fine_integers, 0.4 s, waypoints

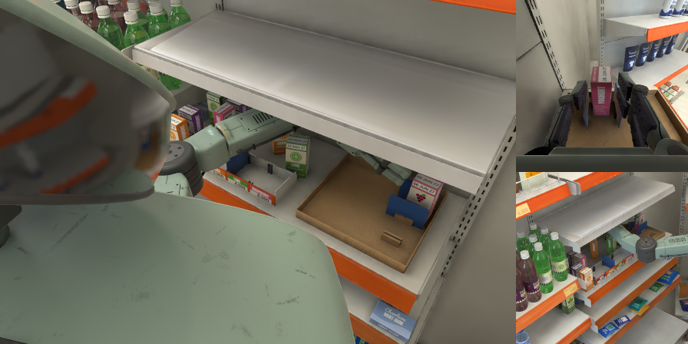R 727 -323 879, -45 -85 -29, -88 47 0, 48. Base. Camera 70 -172 1417, 72 19 -67, 22 -97 -4
72667,-32349,87923,9973,-16566,7397,4799,0,0,0

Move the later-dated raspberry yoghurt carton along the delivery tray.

70877,-36102,85844,9909,-16597,7342,4800,-6,-4,0
